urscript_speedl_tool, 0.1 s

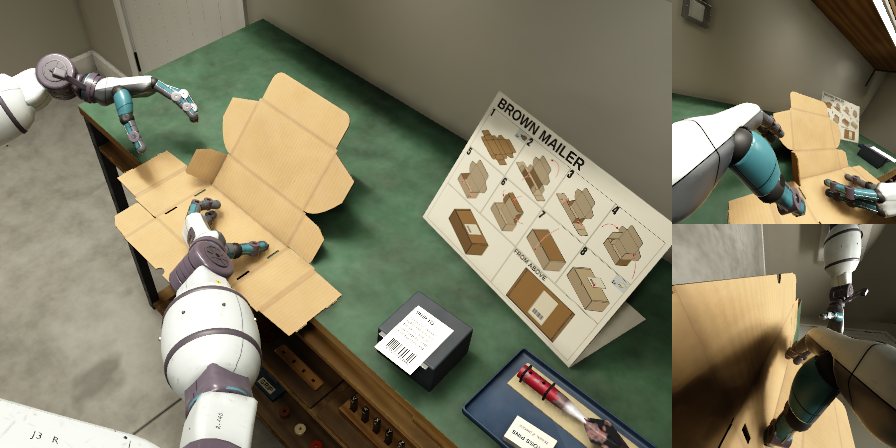R -211 1008 926, 53 52 67, -76 -6 64, 119, tips 19 -11 151, 30 129 154, 5 130 155. L -370 912 1128, 58 53 -62, -80 21 -57, 108, tips 21 5 153, 30 -123 155, 6 -124 154. Base. Camera 1866, -1 73 68, 100 1 0

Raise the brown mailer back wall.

speedl(in_tool([-0.017, 0.003, -0.024, 0.00, 0.00, 0.00]), a=5) # right
rq_move(30) # right
set_thumb([0.000, 0.000, 0.000]) # right
set_index([0.000, 0.000, 0.000]) # right
set_middle([0.000, 0.000, 0.000]) # right
speedl(in_tool([0.067, 0.033, -0.021, -0.63, -0.48, 0.90]), a=5) # left
rq_move(35) # left
set_thumb([0.000, -0.064, 0.011]) # left
set_index([0.000, 0.030, 0.016]) # left
set_middle([0.000, 0.000, 0.000]) # left
set_base([0.000, 0.000, 0.00])
